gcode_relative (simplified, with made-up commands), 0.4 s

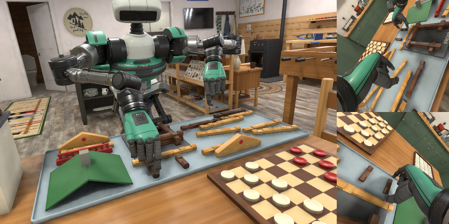R 738 -184 39, 0 1 -100, 100 0 0, 41, tips 15 8 125, 15 84 126, 7 44 74, -10 40 66, -21 39 59. L 571 105 120, 0 0 -100, -82 57 0, 13, tips 15 -27 124, 15 -67 125, 7 -43 74, -10 -40 66, -21 -40 59. Base. Camera 1216 -326 340, -88 36 -32, 40 91 -6

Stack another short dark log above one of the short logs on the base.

T1 G91 G1 X0.0 Y0.0 Z0.0 A0.0 B0.0 C0.0 S37.3
T1 M100 (thumb) 0.0 -1.1 0.0
T1 M100 (index) -0.9 -1.3 0.0
T1 M100 (middle) -1.0 0.1 0.6
T1 M100 (ring) 0.1 0.0 1.3
T1 M100 (little) -0.2 1.1 0.1
T2 G91 G1 X0.0 Y0.0 Z0.0 A0.0 B0.0 C0.0 S12.5
